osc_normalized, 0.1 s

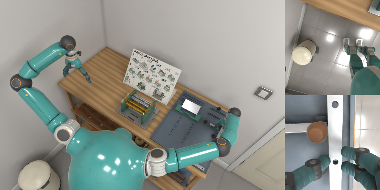R 487 -603 58, 1 0 -100, -28 -96 0, 13, tips 0 -11 145, 12 19 146, -12 19 146. L 331 329 408, 0 0 -100, 0 -100 0, 126, tips 0 75 145, 12 -74 147, -12 -74 147. Base. Camera -330 -218 1249, 61 14 -78, 30 -95 6

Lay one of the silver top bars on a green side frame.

[-0.001, 0.019, 0.140, 0.000, 0.000, 0.000, 1.00, 0.000, 0.000, 0.000, 0.000, 0.000, 0.000, 0.000, 0.000, 0.000, 0.000, 0.000, 0.000, 0.000, 0.000, 0.000, -1.00, 0.000, 0.000, 0.000, 0.000, 0.000, 0.000, 0.000, 0.000, 0.000, 0.000, 0.000, 0.000]
